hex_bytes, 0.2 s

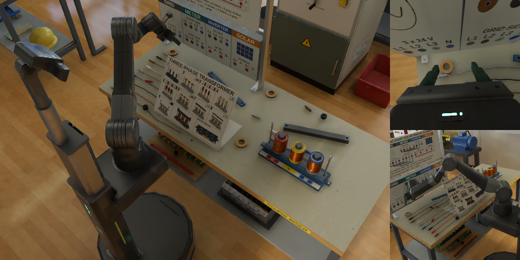R -193 1310 1729, 39 83 39, 72 -1 -70, 80. Base. Camera 1437, -4 77 63, 100 5 0

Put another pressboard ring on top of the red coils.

7586979658467F67AE468800800800
